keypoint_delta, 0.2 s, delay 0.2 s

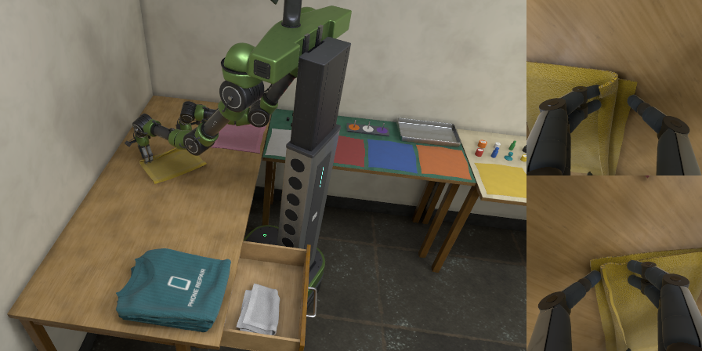R -334 1322 1763, 6 99 -8, 58 -10 -81, 37, tips 0 -28 145, 12 26 147, -12 26 147. L -525 1323 1641, 6 99 -9, -58 11 81, 36, tips 0 27 146, 12 -26 146, -12 -26 147. Base. Camera 2113, 3 65 76, 100 -5 0

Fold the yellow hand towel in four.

R501498497480496531495508509t500493500i500508500m500508500 L503498498476497530493507506t500507500i500492500m500492500 B500500500
